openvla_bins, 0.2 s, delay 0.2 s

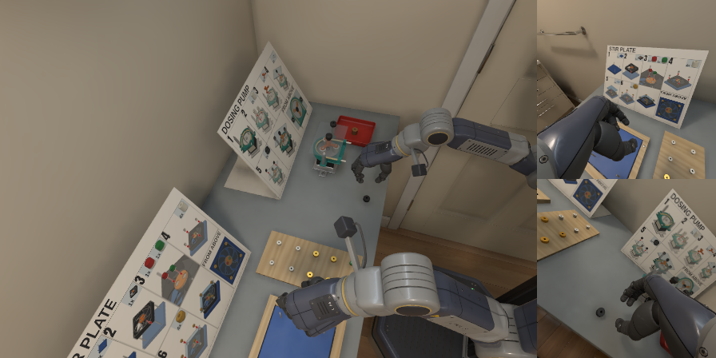R 289 -2 907, 10 58 81, -96 -15 22, 30, tips 15 24 124, 24 69 126, 6 69 125, -10 41 66, -22 39 60. L 52 213 605, -14 18 97, 88 -42 21, 15, tips 15 -26 124, 15 -68 125, 6 -43 74, -10 -40 66, -21 -39 59. Base. Camera 1635, -9 -59 -81

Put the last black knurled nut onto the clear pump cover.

128 128 128 128 128 128 81 128 128 128 128 128 128 128 128 128 128 128 128 128 128 128 128 128 128 128 128 128 40 128 128 128 128 128 128 128 128 128 128 128 128 128 128 128 128 128 128
